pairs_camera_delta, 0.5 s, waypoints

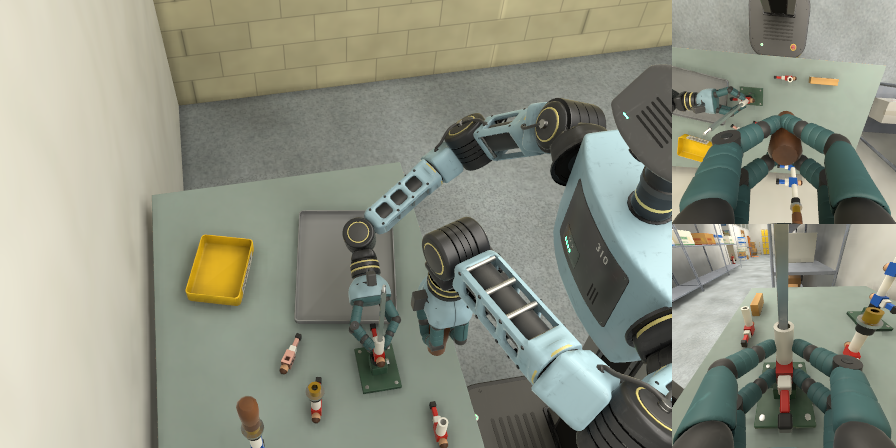R 82 234 1469, 15 94 -29, -99 13 -9, 13, tips 18 -14 131, 19 15 131, -19 15 131, -19 -14 131. L 155 164 1137, 0 60 80, 23 78 -58, 0, tips 21 3 127, 19 -8 130, -19 -5 128, -19 6 129. Base. Camera 1403, -1 -60 -80

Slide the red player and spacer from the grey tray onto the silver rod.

R: position x=+0 y=+2 z=+3 rotation rx=+0.1 ry=+0.1 rz=-0.2 grip=+2 thumb thumb_x=+0 thumb_y=-2 thumb_z=+0 index index_x=+0 index_y=+2 index_z=+0 middle middle_x=+0 middle_y=+2 middle_z=+0 ring ring_x=+0 ring_y=-2 ring_z=+0 | L: position x=+0 y=+0 z=+0 thumb thumb_x=-3 thumb_y=-22 thumb_z=-15 index index_x=+0 index_y=+39 index_z=-33 middle middle_x=+0 middle_y=+35 middle_z=-31 ring ring_x=+0 ring_y=-37 ring_z=-32 | base forward=+0 left=+0 turn_left=+0.0
